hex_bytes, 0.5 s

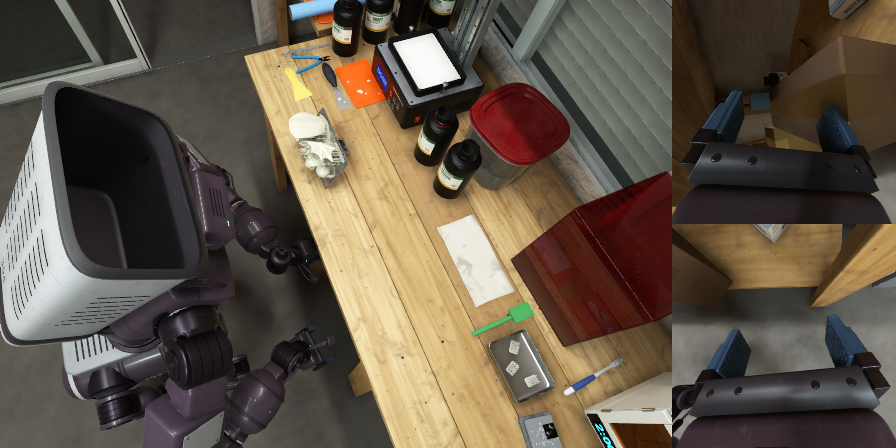R 12 1369 198, 50 81 29, 49 0 -87, 94. L 28 1360 520, 84 35 41, -32 94 -14, 91. Camera 1898, 4 91 41, 100 -5 0

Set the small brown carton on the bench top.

96980098B93E7E18E5000A748077E48044F66DB000
